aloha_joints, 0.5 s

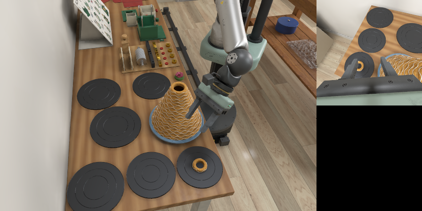R joints 1 43 31 73 -62 53 -105, 759 129 1004, 57 -26 -78, -41 -91 0, 59. Torso joints 460. Camera 1236 255 1621, -58 -33 -75, -49 87 0
[0.012, 0.751, 0.549, 1.266, -1.089, 0.929, -1.831, 0.54, 0.460]

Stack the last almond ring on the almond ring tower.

[-0.044, 1.077, 0.633, 0.886, -0.949, 1.040, -2.160, 0.54, 0.460]
